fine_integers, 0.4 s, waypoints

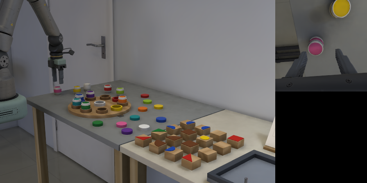R 416 164 81, 0 0 -100, 0 -100 0, 58. Camera -478 -1511 522, 63 73 -26, 75 -66 0
41610,16409,8065,31379,28,-15,5770

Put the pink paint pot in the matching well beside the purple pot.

41777,17855,7204,31426,34,-1,5770
